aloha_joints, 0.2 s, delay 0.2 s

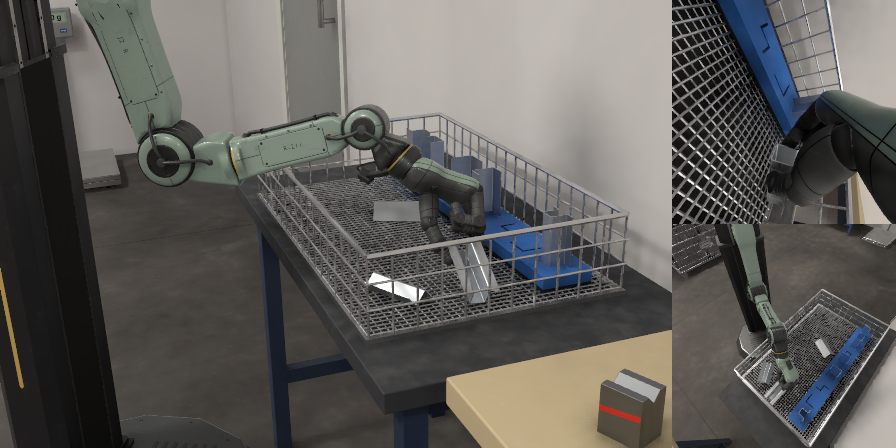R joints -1 7 97 -9 -56 -36, 667 -37 72, 26 -50 -83, 89 45 0, 13, tips 21 32 148, 21 77 149, 8 52 79, -13 49 71. Torso joints 649. Base. Camera 709 -1371 644, -17 92 -36, 98 17 -4
[-0.016, 0.120, 1.700, -0.165, -0.984, -0.628, 0.11, 0.021, 0.032, 0.148, 0.021, 0.077, 0.149, 0.008, 0.052, 0.079, -0.013, 0.049, 0.071, 0.649, 0.000, 0.000, 0.000]

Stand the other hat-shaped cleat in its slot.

[0.006, 0.145, 1.732, -0.195, -1.012, -0.670, 0.00, 0.021, 0.041, 0.146, 0.022, 0.068, 0.147, 0.008, 0.054, 0.075, -0.013, 0.051, 0.067, 0.649, 0.000, 0.000, 0.000]
